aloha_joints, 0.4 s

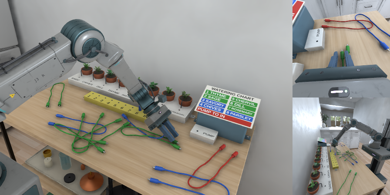R joints 22 60 9 84 -80 58 -45, 611 -336 28, -4 -77 -63, -100 6 -1, 22. Torso joints 428. Base. Camera -76 -588 625, 75 42 -51, 51 -86 4
[0.388, 1.043, 0.161, 1.473, -1.391, 1.004, -0.779, 0.20, 0.428, 0.000, 0.000, 0.000]

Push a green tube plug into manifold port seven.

[0.391, 1.062, 0.172, 1.446, -1.396, 1.013, -0.786, 0.20, 0.428, 0.000, 0.000, 0.000]
